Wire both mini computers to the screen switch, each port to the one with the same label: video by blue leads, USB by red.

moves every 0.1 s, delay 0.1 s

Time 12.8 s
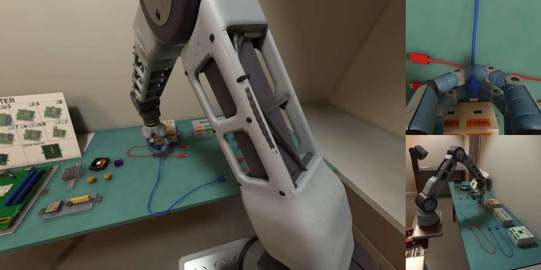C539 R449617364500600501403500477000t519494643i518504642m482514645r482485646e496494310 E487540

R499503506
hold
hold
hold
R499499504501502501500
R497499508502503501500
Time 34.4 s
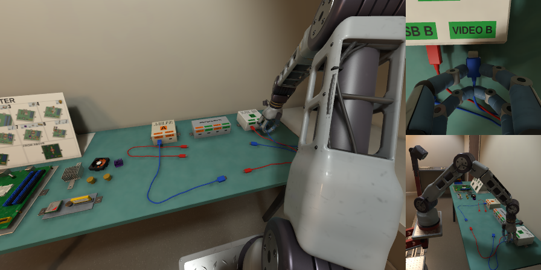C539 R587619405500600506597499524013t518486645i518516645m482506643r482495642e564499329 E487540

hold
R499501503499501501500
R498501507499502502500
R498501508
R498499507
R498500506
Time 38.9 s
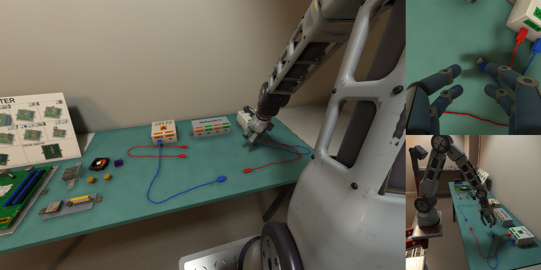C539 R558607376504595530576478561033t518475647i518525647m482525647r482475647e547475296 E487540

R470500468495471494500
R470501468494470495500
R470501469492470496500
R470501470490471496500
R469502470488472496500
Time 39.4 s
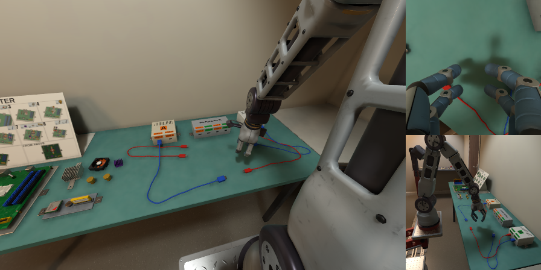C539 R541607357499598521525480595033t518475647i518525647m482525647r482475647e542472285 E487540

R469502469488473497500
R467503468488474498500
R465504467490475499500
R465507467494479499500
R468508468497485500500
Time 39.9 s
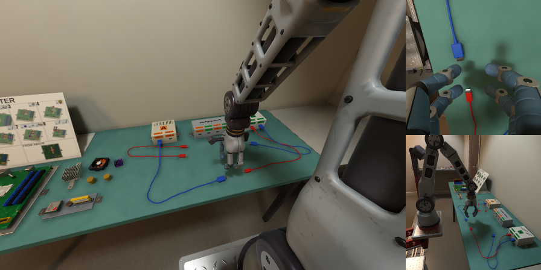C539 R523609339500600502476498597033t518475647i518525647m482525647r482475647e537471282 E487540

R476509476499492500500
R486508487
R494505495
R498501498499500501500
hold
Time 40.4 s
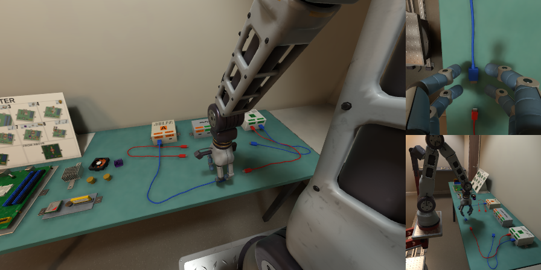C539 R514612330500600500466500594033t518475647i518525647m482525647r482475647e534471280 E487540

hold
R499506501
R499512501
R499519501
R499522501501499500500
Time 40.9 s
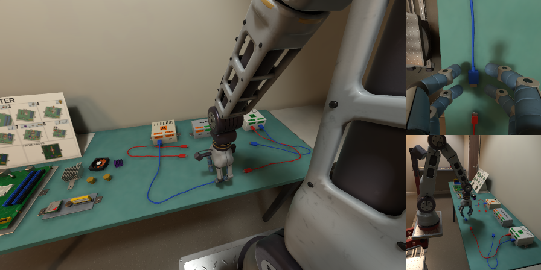C539 R514615330500600499466500594033t518475647i518525647m482525647r482475647e533472283 E487540

R499523501
R500519500t500502500i500498500m500498500r500503500
R500514500t500505500i500495500m500495500r500506500
R500508500t500508500i500491500m500491500r500509500
R500504500t500510500i500489500m500489500r500511500
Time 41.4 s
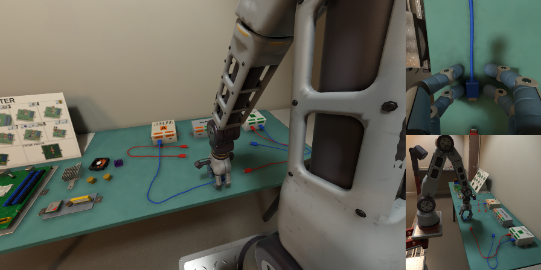C539 R514625331500600500466500594028t518478647i518523647m482522647r482478647e528476294 E487540

R500503500t500504499i500493498m500494498r500507498
R500497500t500516493i500477490m500477490r500524490
R500489500t500526485i500463477m500461476r500540476
R500479500t500531480i500459469m500453466r500547465
R500476500t500524485i500469477m500455469r500546468
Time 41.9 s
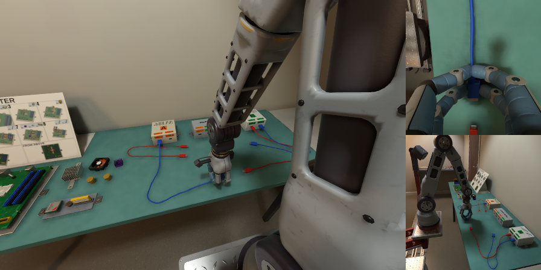C539 R514622330500600500466500594000t518493642i518503641m482515645r482485646e529475292 E487540

R500484500t500522487i500471480m500458472r500544471
Ri500471481r500543472
Rt500520488i500472481m500459474
Ri500472482m500460475r500542474
R500499501t501522486i500469478m500456471r500545470
R498496507500497500500t501525483i500466474m500453466r500548465
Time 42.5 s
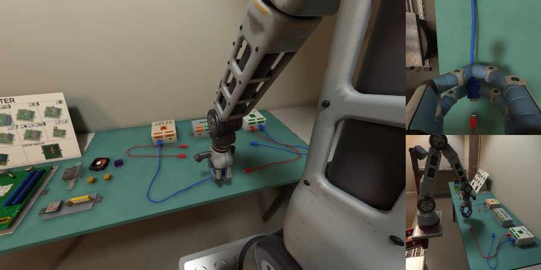C539 R514617331500600500466500594000t518494642i518504641m482515645r482485646e532472285 E487540

R495492516500492500500t500526483i500465473m500453465r500549464
R493491525503484500500t500526482i500465472
R491491530506476501500m500452464
R491493531510471502500
R491495529513469501500r500549463
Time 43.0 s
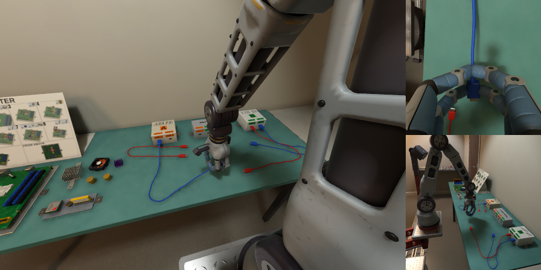C539 R511613340499600504446496584000t518494642i518504641m482514645r482485646e531473286 E487540

R492497527513469500500
R492498527512469498500
R492499528509468496500
R491500528507468495500
R492503529504468494500
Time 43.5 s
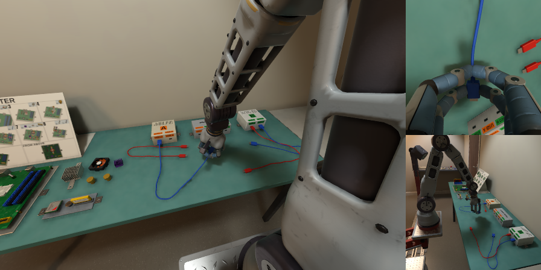C539 R506611356492597522409484538000t518494642i518504641m482514645r482485646e531474289 E487540

R492504530500469492500
R491506532492471491500
R491508533486475490500
R491512533484483492500
R491513531486490494500
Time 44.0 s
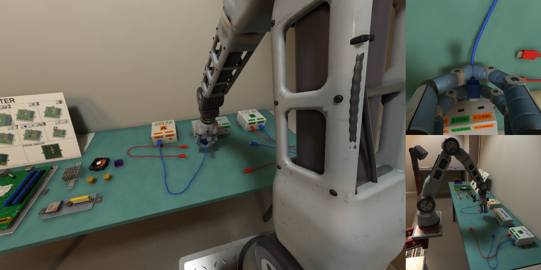C539 R501614372496599511401498486000t518494642i518504641m482514645r482485646e525481305 E487540

R494511524492495497500
R496507516
R498503508
hold
hold
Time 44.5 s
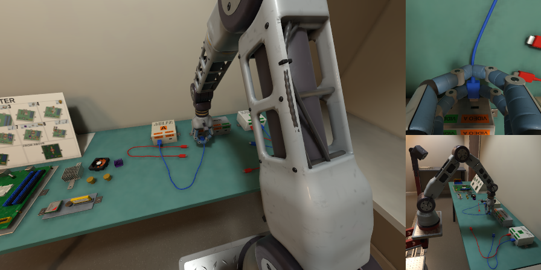C539 R498619383501600497403501476000t518494642i518503641m482514645r482485646e521491319 E487540

hold
R499500502
R497501505499500500500
R497501507
R498500507
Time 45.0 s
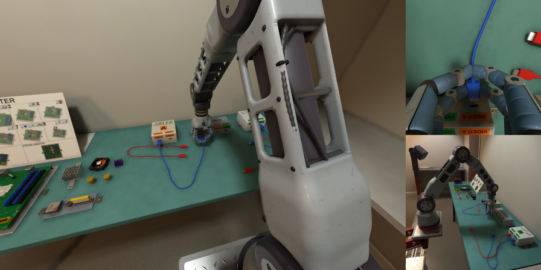C539 R498619384501600497403501476000t518494642i518503641m482514645r482485646e520491320 E487540

R499500506
R499501505
R499500506
R498500507
R499500505
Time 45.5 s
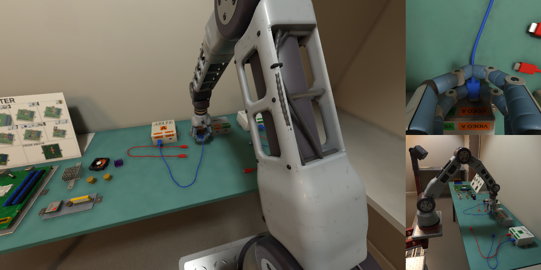C539 R497619387501600496403500476000t518494642i518503641m482514645r482485646e520493322 E487540

hold
R499499503
hold
hold
R498500506
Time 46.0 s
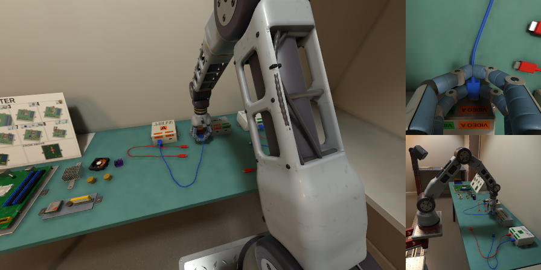C539 R497619387501600496403501476000t518494642i518503641m482514645r482485646e519493323 E487540

R498500509
R497500510
R497499510501500500500
R497499510
hold
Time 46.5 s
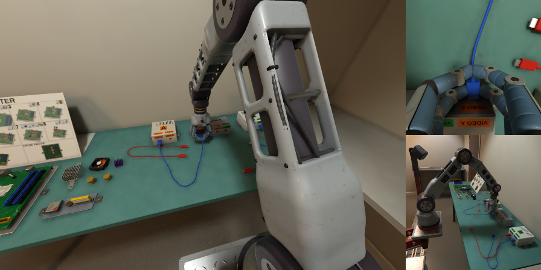C539 R496619389502600496403501476000t518494642i518503641m482514645r482485646e519494324 E487540

hold
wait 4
R500499502
R501499498
R501500497
hold
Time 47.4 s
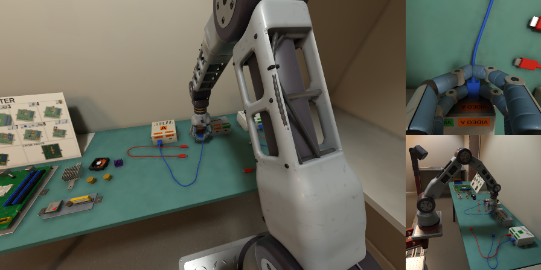C539 R496620389502600496403501476000t518494642i518503641m482515645r482485646e519494323 E487540

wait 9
R500499500i500466473m500452465r500549464
R500499501t500518489i500474483m500461476r500540475
Rt500500499i500497498m500484493r500517493
Rt500485504i500517505m500505500r500495500
R500500500t500483504i500520505m500509501r500491501
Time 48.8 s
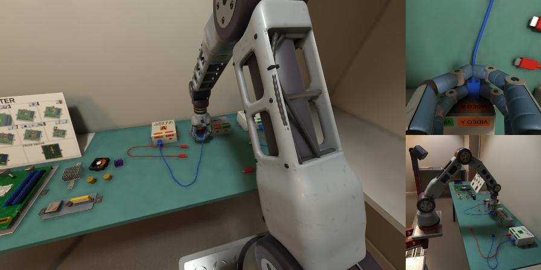C539 R496619389502600496403501476000t518493643i518503641m482515646r482485646e519494324 E487540

R500500499m500509501r500491501
Rm500507501
R500498499m500502500r500498500
R499492497
R498484493501501500500
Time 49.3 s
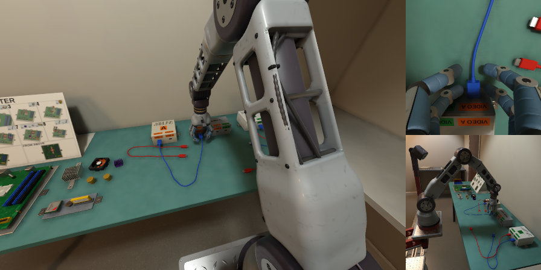C539 R496619389502600497403501476030t518477647i518523646m482525647r482476647e519494323 E487540

R495479486508506503500
R492479481516513507500t500501500m500499500r500501500
R490484479519520510500
R489491481517524512500
R489494483513528514500
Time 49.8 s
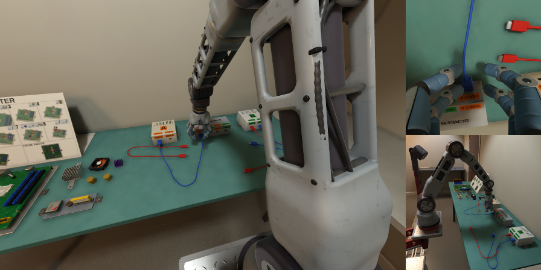C539 R493610382494599516400495493030t518477647i518523646m482524646r482477647e522483308 E487540

R489495483508530515500
R488497484502531514500
R487498485497532513500
R487500486494533512500
R487500486493533512500
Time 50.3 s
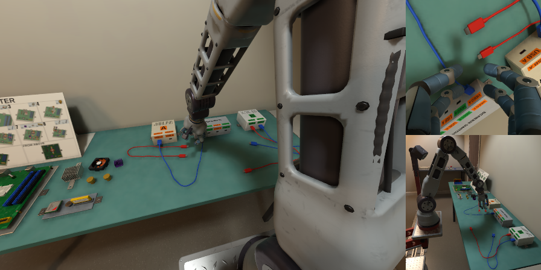C539 R487607373485593533415470544029t518477647i518523646m482523646r482477647e524477296 E487540

R486501486492532512500
R486501486492532511500
R485503486492532511500
R484504485492532511500
R483506485492530510500
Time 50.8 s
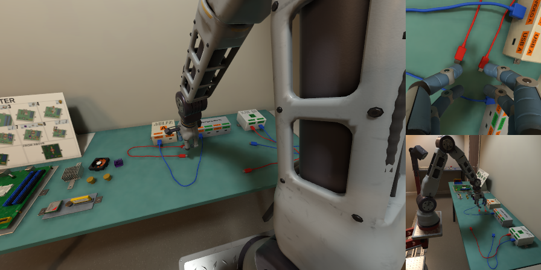C539 R480608367484594530457466584029t518477647i518523646m482523646r482477647e521477294 E487540

R482508487492526508500
R486511491495517505500
R490510495498508502500
R495507498
hold
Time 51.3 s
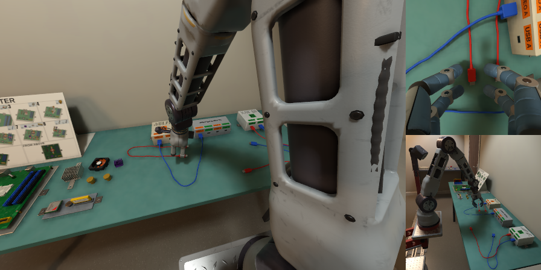C539 R472612360483595526502474597029t518477647i518523646m482523646r482477647e516478295 E487540

hold
hold
R498504503497500498500
R497510507493500496500
R496515509487500492500
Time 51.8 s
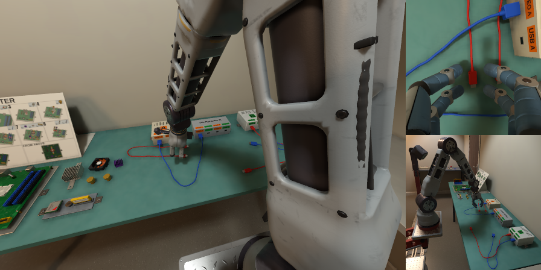C539 R471614361485596523502477597029t518477647i518523646m482523646r482477647e515479296 E487540

R496517509484499489500
R496520507485499490500
R498520504490500493500t500502500i500499500m500499500r500502500
R499515502495500497500t500506500i500496500m500495500r500505500
R499510501498500499500t500509500i500492500m500492500r500508500
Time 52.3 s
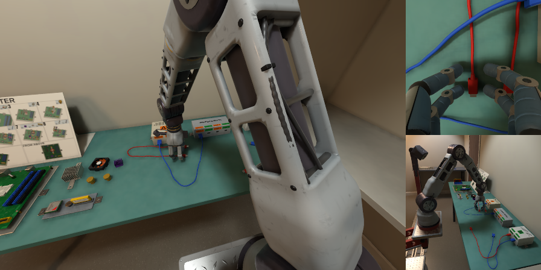C539 R469623363499600501500499600029t518478647i518523646m482523646r482477647e506489310 E487540

R500505500i500490500m500489500r500511500
R500502499t500505500i500490500m500494500r500505500
R500499500t500505500i500496500m500495500r500505500
R501494500501500501500t500501500i500500499m500499500r500502500
R501487499505500503500t500513494i500483492m500480491r500521491
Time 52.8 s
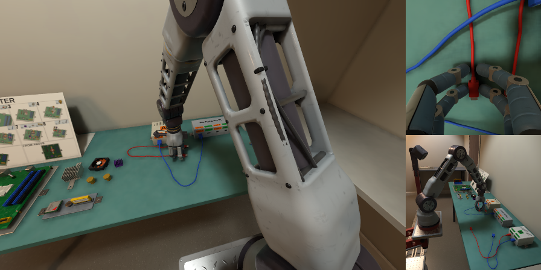C539 R469625363500600500500500600007t518488647i518512646m482515647r482485647e505491312 E487540

R501481498508500505500t500523486i500468480m500465479r500536478
R500482499508500505500t500524486i500467479m500462476r500538475
R500486500506500504500t500517490i500476485m500465480r500535479
R500492500503500503500t500515491i500478487m500467481r500532481
Rt500509494i500486492m500475487r500525487
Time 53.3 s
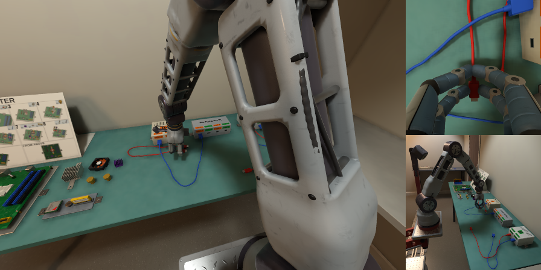C539 R469617363492599511500489599000t518495644i518504642m482514646r482487646e510485304 E487540

Rt500502498i500495498m500484493r500516493
Rt500495501i500505502m500494498r500506498
Rt500494502i500508503m500495499r500504499
hold
Rt500502499i500499499m500489496r500511496
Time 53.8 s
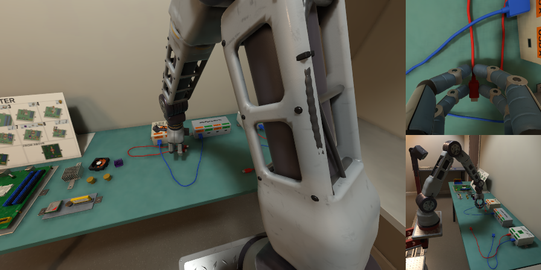C539 R469616363492599511500489599004t518489645i518509644m482515647r482486647e511484304 E487540

Rt500516492i500479488m500472485r500528485
Rt500527483i500464475m500458471r500542471
Rt500526483i500465474m500454467r500545466
Rt500518489i500475483m500462476r500538475
R506497502501498500500t500512493i500483490m500470484r500531483
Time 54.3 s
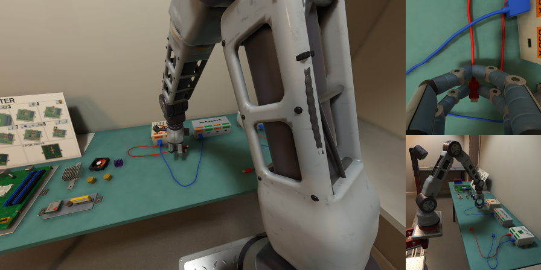C539 R469616363492599511500489599000t518494642i518504641m482513645r482487646e511484304 E487540

R514494505503495500500t500505497i500492496m500478490r500522489
R523491507507487500500t500498500i500501501m500487495r500513495
R530491508512477500500t500492502i500510504m500496499r500504499
R534493508514471498500
R533495508513469495500t500497501i500505502m500493498r500507497
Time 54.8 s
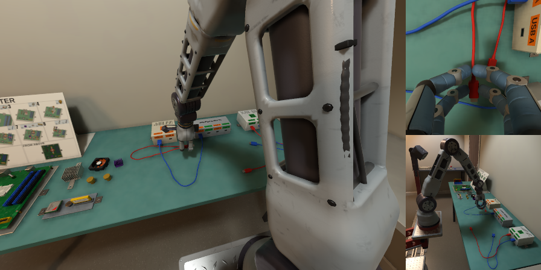C539 R480613367488597521476476594003t518489644i518508643m482515646r482486647e517480300 E487540

R530496508511467491500t500515493i500480489m500473486r500528485
R529496508508467489500t500529483i500462473m500457470r500543469
R529498508506467488500t500530480i500461468m500452462r500548462
R529499508505466487500t500522486i500470478m500456469r500544469
R528499509505466487500t500515490i500478485m500463477r500537477
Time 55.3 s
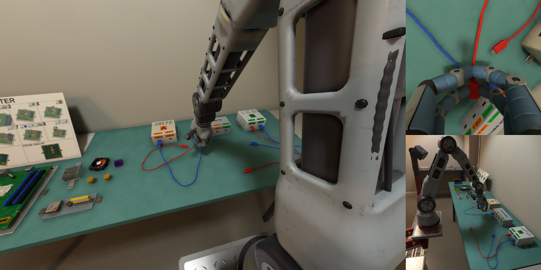C539 R495611371488595530428471563000t518494642i518504640m482514646r482488645e525477298 E487540

R529500509504467487500t500509494i500486492m500470484r500529484
R529501510500467487500t500502498i500495498m500479491r500520491
R529502512494468486500t500496501i500504502m500488496r500511496
R529504514488470488500t500491503i500512505m500496499r500504499
R529506516483472489500
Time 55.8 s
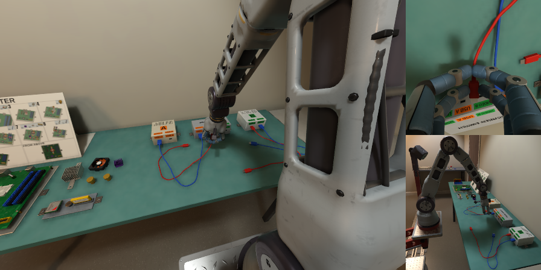C539 R512612377494597523400493503000t518491642i518506642m482514646r482487646e531478301 E487540

R526511520481479492500t500504498i500495497m500482492r500518492
R522515525483487495500t500522489i500471482m500464479r500536479
R514515523489494498500t500533479i500457466m500451462r500548462
R504510518t500525484i500467475m500453464r500547464
R499505510t500518489i500475483m500459473r500540473
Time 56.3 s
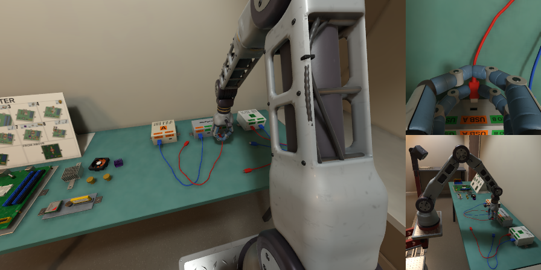C539 R523618387501600495403500476000t518494641i518504640m482514646r482488646e533489321 E487540

R499502504t500511493i500483490m500466480r500533480
Rt500505497i500491496m500474487r500525487
Rt500498500i500500501m500484493r500516493
Rt500492503i500510505m500493498r500506498
Rt500491503i500512505m500496499r500504499
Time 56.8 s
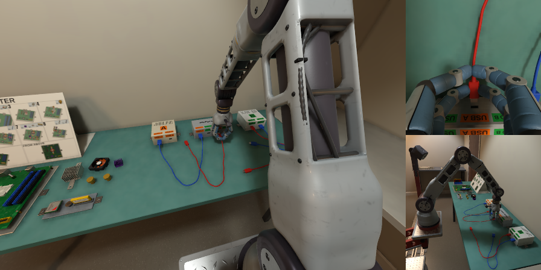C539 R522619389501600496403500477000t518492642i518505641m482514646r482487646e532491323 E487540

Rt500494503i500509504
Rt500512495i500485492m500476488r500524488
Rt500527485i500464476m500459473r500541473
Rt500532479i500458466m500452462r500548462
Rt500522485i500470476m500455466r500545466
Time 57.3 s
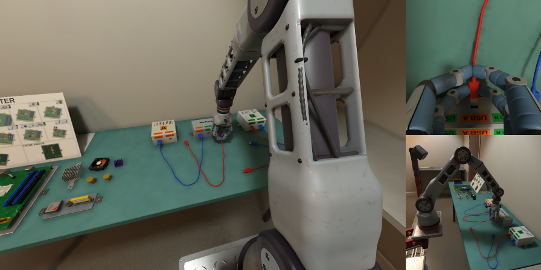C539 R522619389501600496403500477000t518494641i518504640m482514646r482487646e532491323 E487540

Rt500516490i500478485m500461475r500538475
Rt500510495i500486492m500469483r500531483
Rt500503498i500494497m500477489r500523489
Rt500496501i500503502m500487495r500513495
R500505499501500500500t500490504i500512506m500496499r500504499
R500512499504500500500t500491503i500512505
R500515499504500500500t500502499i500498499m500485494r500516493
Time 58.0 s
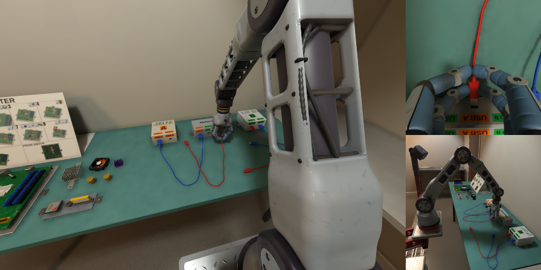C539 R522620389501600496403500477001t518490642i518507642m482514646r482486647e532491323 E487540

R500513499t500520490i500474485m500467482r500533481
R500509499t500518492i500476487m500471484r500529484
Rt500501500i500496498m500484493r500515493
R500501501t500489504i500512505m500499499r500500499
R500503501t500485505i500515506m500501500r500499500
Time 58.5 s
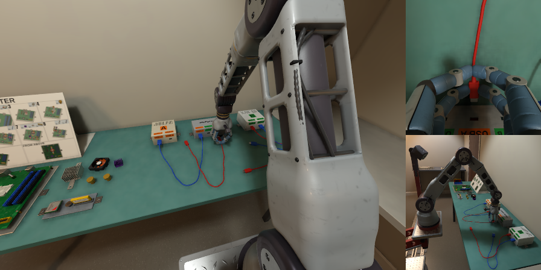C539 R522625389501600500403501477000t518493641i518504641m482514646r482487646e532493325 E487540

R500504501t500492504i500509505
Rm500501501r500499501
Rt500505501m500502501
Rt500502501i500498501
R500503500500500500500t500503500i500497500
